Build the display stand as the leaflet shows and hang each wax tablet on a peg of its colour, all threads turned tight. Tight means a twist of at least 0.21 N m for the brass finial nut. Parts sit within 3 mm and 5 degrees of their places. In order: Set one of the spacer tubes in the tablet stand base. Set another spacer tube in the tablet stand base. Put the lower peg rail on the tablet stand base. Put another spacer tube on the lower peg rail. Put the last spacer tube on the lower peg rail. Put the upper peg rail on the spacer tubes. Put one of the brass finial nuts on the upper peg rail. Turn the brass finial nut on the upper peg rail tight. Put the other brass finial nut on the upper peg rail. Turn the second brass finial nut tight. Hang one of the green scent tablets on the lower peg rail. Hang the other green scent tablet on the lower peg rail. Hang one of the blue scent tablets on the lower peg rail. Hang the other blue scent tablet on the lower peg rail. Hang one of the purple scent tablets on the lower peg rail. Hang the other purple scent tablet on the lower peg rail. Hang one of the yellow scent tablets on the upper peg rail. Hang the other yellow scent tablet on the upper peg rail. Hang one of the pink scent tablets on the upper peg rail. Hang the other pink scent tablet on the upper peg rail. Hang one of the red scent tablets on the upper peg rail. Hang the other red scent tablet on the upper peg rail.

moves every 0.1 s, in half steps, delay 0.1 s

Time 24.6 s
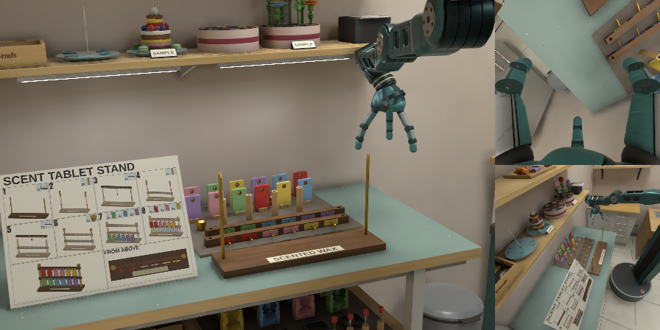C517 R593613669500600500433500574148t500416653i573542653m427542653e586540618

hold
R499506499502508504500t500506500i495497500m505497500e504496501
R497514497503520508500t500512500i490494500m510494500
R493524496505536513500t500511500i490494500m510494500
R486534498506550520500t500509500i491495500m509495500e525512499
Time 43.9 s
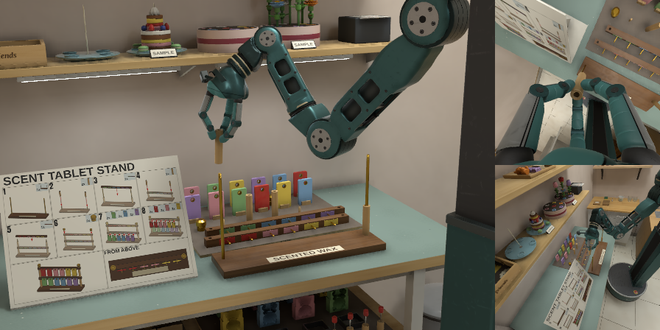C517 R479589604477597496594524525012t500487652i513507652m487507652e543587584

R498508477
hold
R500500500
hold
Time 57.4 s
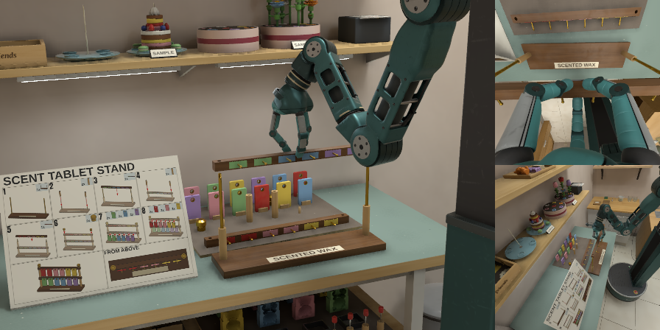C517 R525602617504600495598495479024t500483652i516509651m478513654e566590577

R499508502i496502499
R502514501i496502499
R503514499i496502499
R501512498i496502499
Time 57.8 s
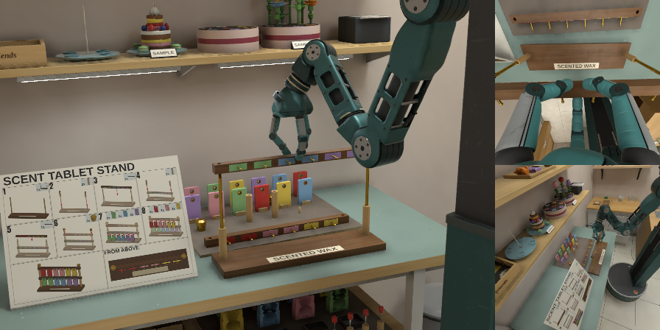C517 R525605617504600495598495479024t500483652i516509651m478513654e567591576

R500508500i496502499
Ri496502499
Ri496502499
Ri496502499
Ri496502499
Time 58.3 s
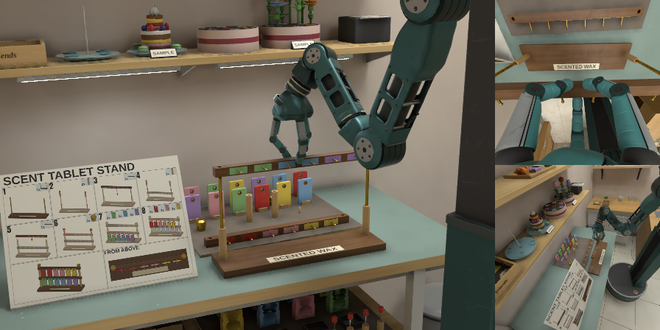C517 R525606617504600495598495479024t500483652i516509651m478513654e568591575

Ri496502499
Ri496502499
Ri496502499
Ri496502499
Ri496502499
R501498498i496502499
Ri496502499
R500502500i496502499
R500506500i496502499
R500508500501500498500i496502499
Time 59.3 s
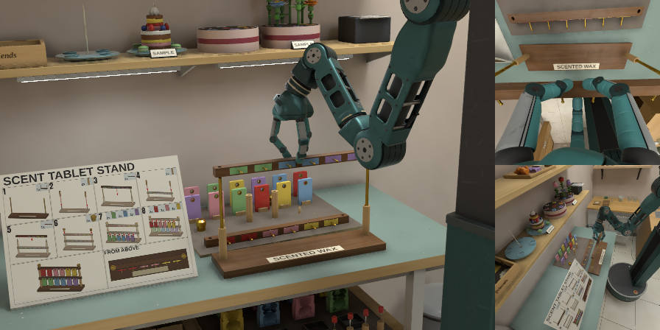C517 R525606617504600495598495479024t500483652i516509651m478513654e568591575

R500510500i496502499
R501508498i496502499
Ri496502499
Ri496502499
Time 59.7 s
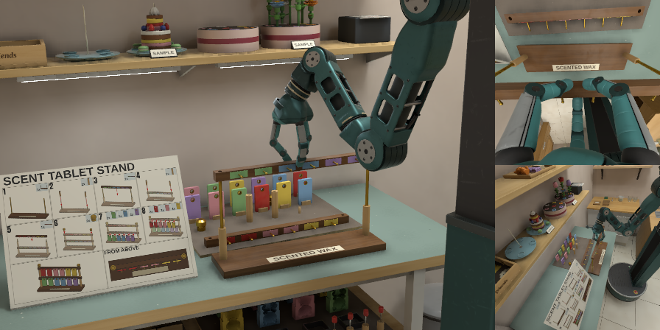C517 R525609617505600495598494479024t500483652i516509651m478513654e568592574

Ri496502499
Ri496502499
R500506500i496502499
R499520502501500496500i496502499
R500536500i496502499
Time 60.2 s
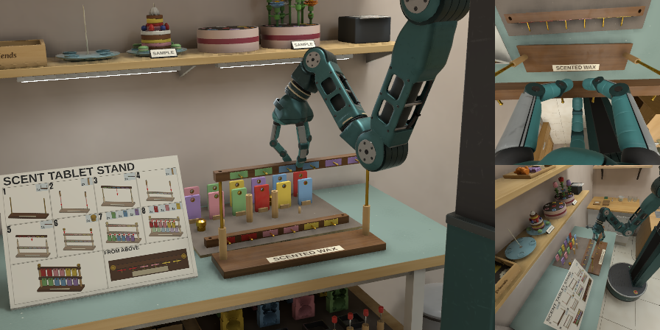C517 R525609617505600496598495479024t500483652i516509651m478513654e569592574

R500546500502500497500i496502499
R500550500i496501499
R500548500i495501499
R503550499i496501499
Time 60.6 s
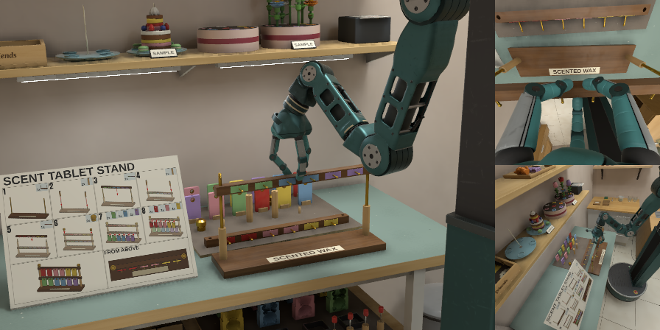C517 R525619617508600496597492479024t500483652i516509651m478513654e571594570

R502550501i495501499
R500550500i496502499
R500550500i496502499
R500548500i496502499
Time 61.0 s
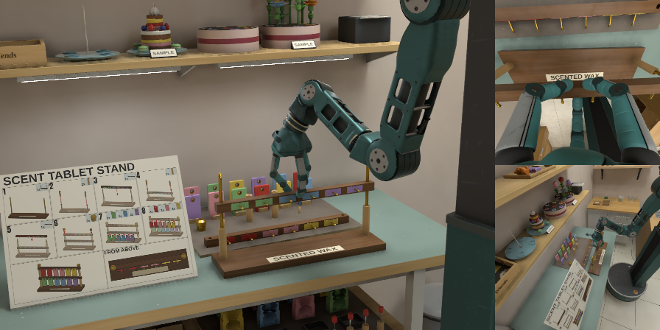C517 R525630617508600496597492479024t500483652i516509652m478513654e573595566

R500542500498500506500i495501499
R500528500i495501499
R501512498i495502499
Ri496502499
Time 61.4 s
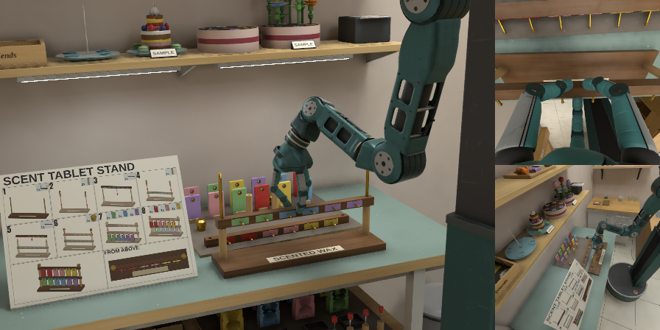C517 R525639617505600495598494479024t500483652i516509652m478513654e575596563

Ri496502499
Ri496502499
R500502500499500502500t500501500i498501500m506496498
Rt500499500i499500500m501500500
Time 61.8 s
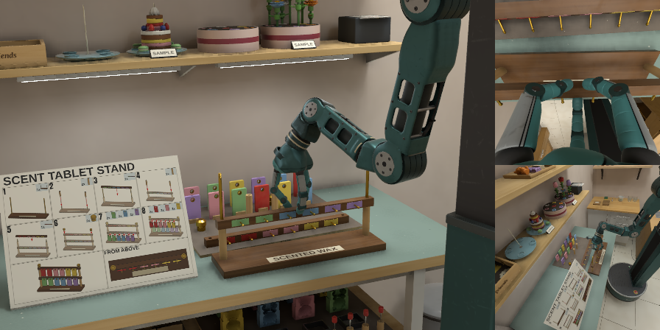C517 R525639617505600496598494479024t500483652i516509652m478513654e576596563

R500500500i501500500m499500500
Rt500498500i502501500m499501500
Rt500497500i503502500m498501499
Rt500497500i503502500m498501499
Rt500490500i509505500m494503499
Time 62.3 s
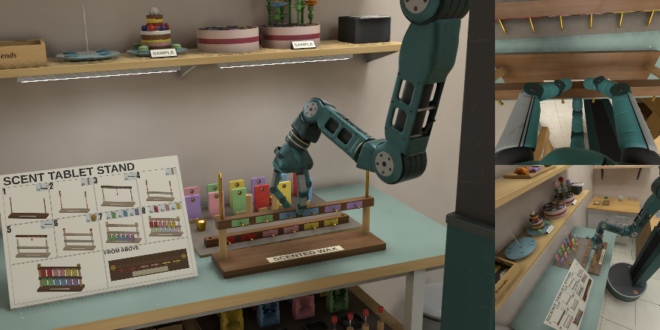C517 R525639617504600495598495479029t500480652i518510652m476514654e576596563

R500500500m496502499
Rt500492501i506504501m499501500
Rm501499500
R500488500
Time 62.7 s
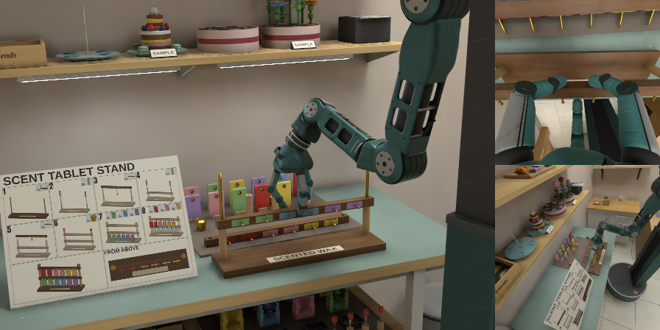C517 R525639617504600495598495479044t500471652i525515652m472516653e576596563

R500464500
R499448509502502501500t500505500i496497500m506497500
R497444519502508504500
R494460542503512507500t500506500i495497500m506497500
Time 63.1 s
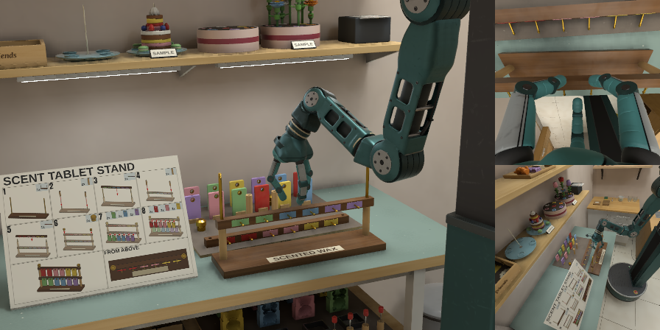C517 R525631618503600496597496478040t500472653i524514653m475514653e575595565

R488482569506516509500t500502499i497498499m503498498
R483506594507520512500t500506498i493496497m507496497
R482522613508524513500t500502499i498499499m503498499
R481528627510526514500t500504499i495497498m505497498
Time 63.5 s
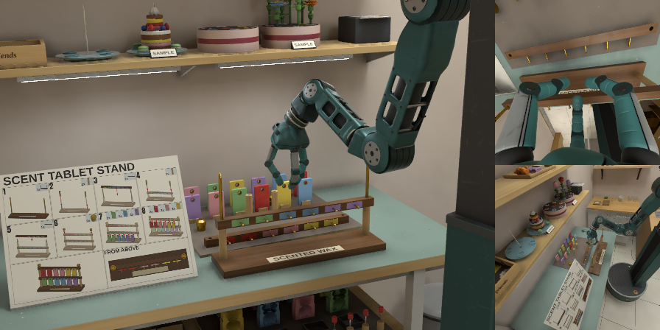C517 R522629635496600500594504465027t500478651i519511651m482511651e572593573

R479528630511528517500t500503499i496498499m505497498
R478530627511528517500t500499501i502501501m497502501
R480534621513528516500i504502502
R484536597513524513500
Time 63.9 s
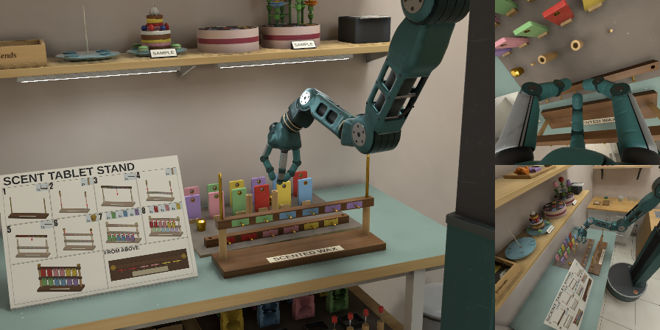C517 R517635663485599508583517447023t500479651i517510651m484509651e568586587

R490538565508520510500
R494528534506512506500
R498514511
hold
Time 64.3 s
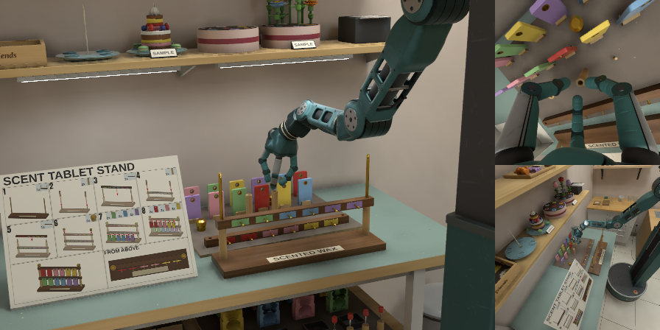C517 R515641676481597515575524439029t500478652i520511652m480511652e565580596

hold
R500500500
R500512500
R500532500
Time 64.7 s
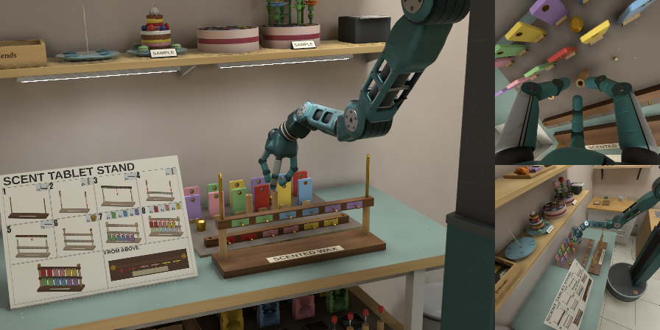C517 R515642676481597516575525439029t500478652i520511652m480511652e565580596

R500544500500502500500
R500544500
R500530500t500505500i496498500m504498500
R500512500t500511500i491495500m509495500
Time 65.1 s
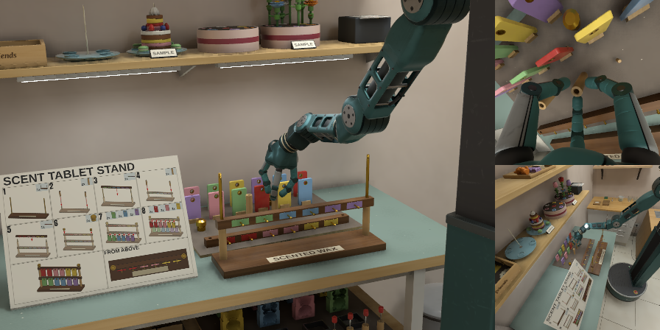C517 R515651676481597515575524438029t500478652i520511652m480511652e564578598

Rt500511500i490494500m510494500
Rt500501499i498499499m502499499
Rt500503498i494497497m505497497
Rt500507496i490494494m509495494
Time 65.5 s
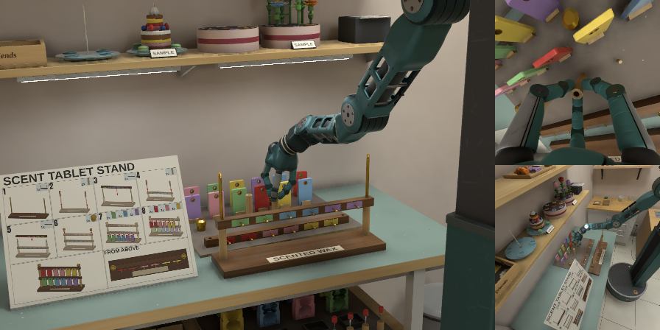C517 R515651676481597516575525438016t500485652i514508653m486508653e564577599

R500492500i489494494m510494494
R500476500m510494495
R504454498502498501500
R509432494
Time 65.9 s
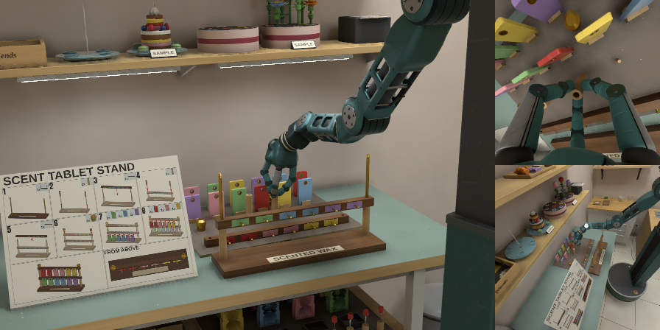C517 R515648676481597516575525438013t500487652i513507652m487508651e564578598

R524420482500498500500
R547418466499498502500
R564420454
R574420443499498502500
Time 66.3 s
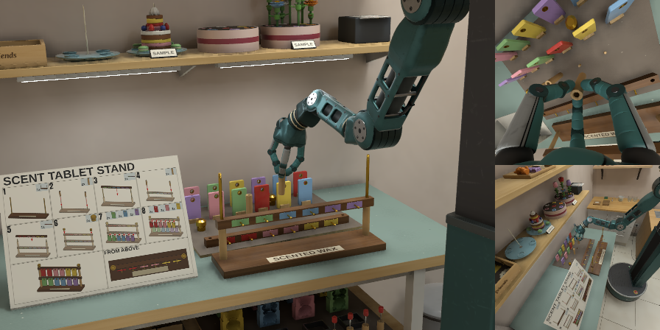C517 R522631670479597516575526440012t500487652i513507652m487508651e569585590

R581420436
R582422434
R582422434500500500500
R581424436
